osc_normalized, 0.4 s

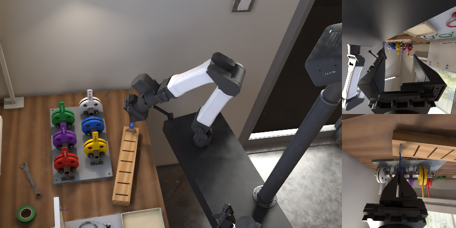R 280 -478 112, 54 -29 -79, 46 89 -1, 2. L 210 35 151, 38 -82 -43, 85 49 -18, 75. Camera 686 418 1384, -34 -53 -77, -91 40 13

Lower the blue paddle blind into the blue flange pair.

[0.153, -0.082, 0.461, -0.040, -0.026, 0.105, 1.00, 0.000, 0.000, 0.000, 0.000, 0.000, 0.000, -1.00]
